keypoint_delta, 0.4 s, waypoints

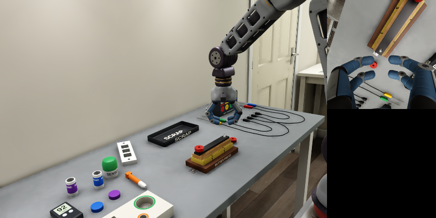R 202 376 947, 0 100 0, -98 0 19, 28, tips 18 -22 131, 18 22 131, -18 22 131, -18 -22 131. Base. Camera 483, -2 30 95, 100 7 0

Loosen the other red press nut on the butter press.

R445498439481500476519500523t500500500i500500500m500499499r500501500 B500499500
